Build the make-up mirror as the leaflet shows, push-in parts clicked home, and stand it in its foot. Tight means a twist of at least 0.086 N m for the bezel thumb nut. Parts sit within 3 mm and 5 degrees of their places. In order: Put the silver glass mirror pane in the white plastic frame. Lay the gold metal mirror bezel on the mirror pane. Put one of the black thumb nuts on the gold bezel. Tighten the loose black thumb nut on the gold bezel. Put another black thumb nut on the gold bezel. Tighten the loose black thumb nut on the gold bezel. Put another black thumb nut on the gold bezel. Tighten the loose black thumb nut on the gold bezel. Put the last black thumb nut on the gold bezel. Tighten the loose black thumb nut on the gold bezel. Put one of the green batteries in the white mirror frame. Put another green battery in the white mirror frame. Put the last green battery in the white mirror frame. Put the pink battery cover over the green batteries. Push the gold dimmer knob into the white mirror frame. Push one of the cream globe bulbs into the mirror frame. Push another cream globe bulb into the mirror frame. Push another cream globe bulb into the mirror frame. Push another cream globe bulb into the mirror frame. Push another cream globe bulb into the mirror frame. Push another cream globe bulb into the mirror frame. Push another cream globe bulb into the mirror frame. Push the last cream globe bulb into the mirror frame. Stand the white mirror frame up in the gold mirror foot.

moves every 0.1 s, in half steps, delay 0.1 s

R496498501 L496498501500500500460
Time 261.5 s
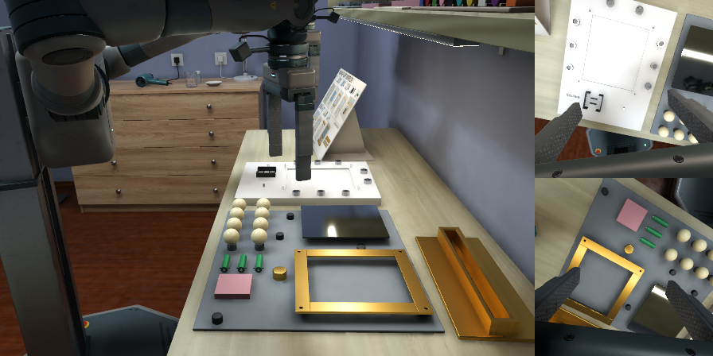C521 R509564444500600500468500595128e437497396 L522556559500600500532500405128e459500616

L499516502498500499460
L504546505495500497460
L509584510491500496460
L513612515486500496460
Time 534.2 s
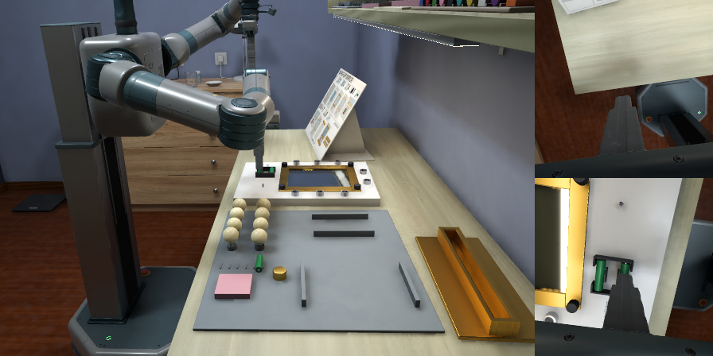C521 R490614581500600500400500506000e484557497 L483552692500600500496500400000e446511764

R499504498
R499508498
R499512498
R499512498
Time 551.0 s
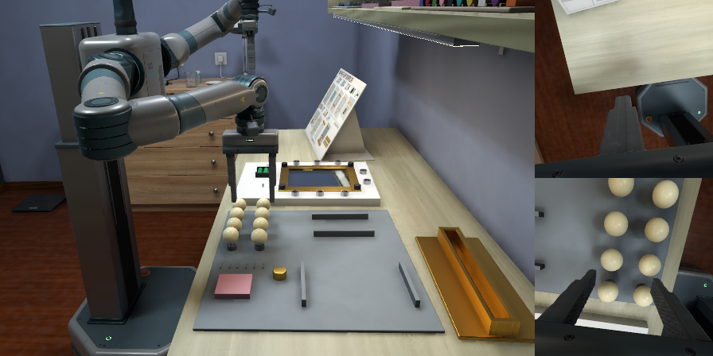C521 R488609505499600501400499505082e427545449 L483552692500600500496500400000e446512764

R483498352
R484500354
R484498354
R484498354
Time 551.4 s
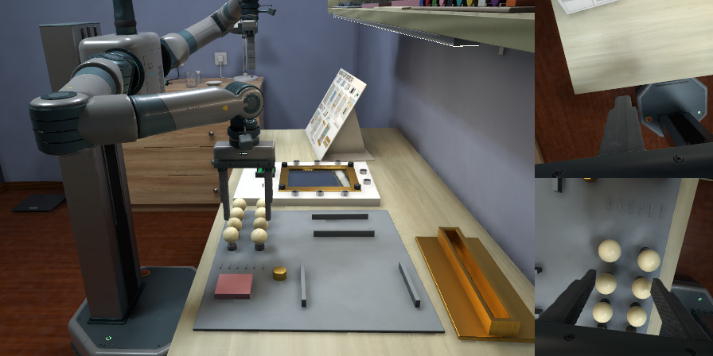C521 R486609480499600501400499505082e410541445 L483552692500600500496500400000e446512764

R484498354497498500500
R483498352
R484500354
R485516361
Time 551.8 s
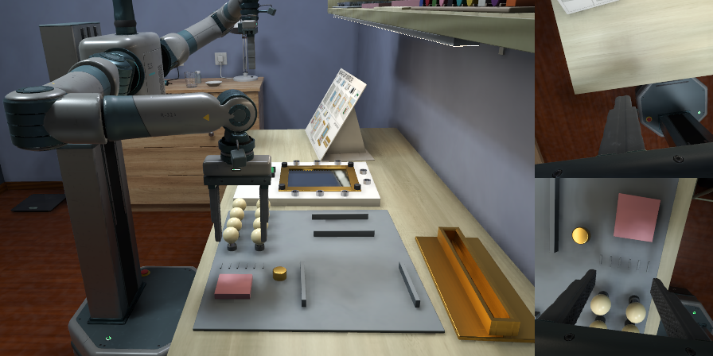C521 R484609456499600501400499504082e401538444 L483552692500600500496500400000e446512764

R487536377
R489556413
R494564452
R495550484
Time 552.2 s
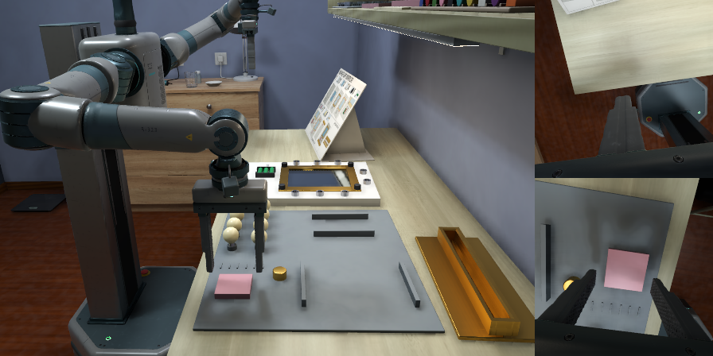C521 R482615437499600501400499504082e398538444 L483552692500600500496500400000e446512764

hold
R498508501
hold
hold
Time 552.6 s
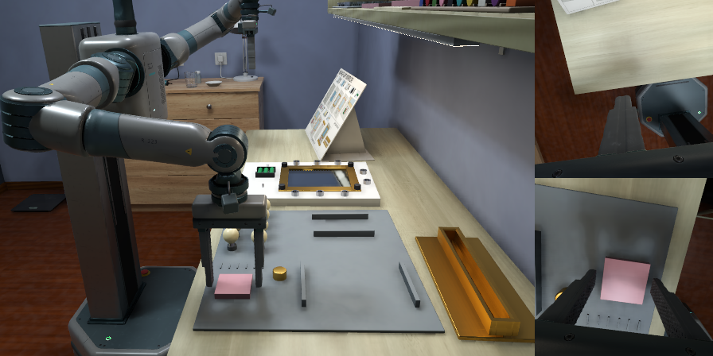C521 R482620436499600500400499504082e398539444 L483552692500600500496500400000e446512764

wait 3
R498496504
R499496506
hold
hold
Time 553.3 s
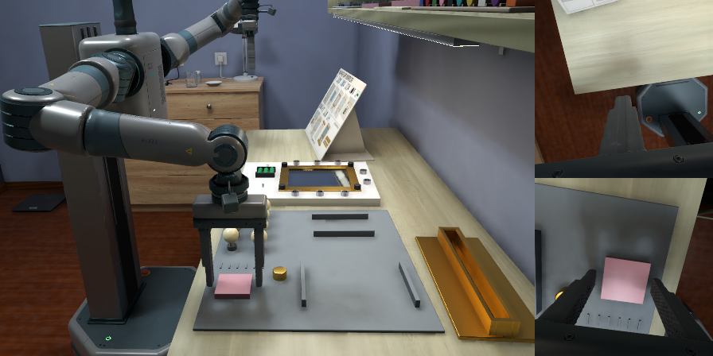C521 R482620436499600500400499504082e399539444 L483552692500600500496500400000e446512764

hold
R497498502
hold
R496502501502500499497
R496510501502500499497
R494514499
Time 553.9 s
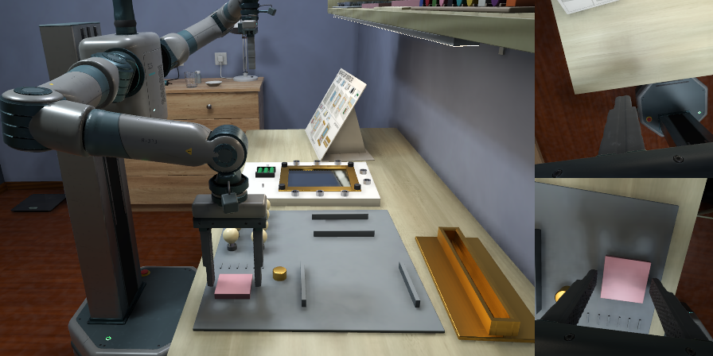C521 R482620436500600500400500504079e398539444 L483552692500600500496500400000e446512764

hold
hold
hold
R500498503500500500460
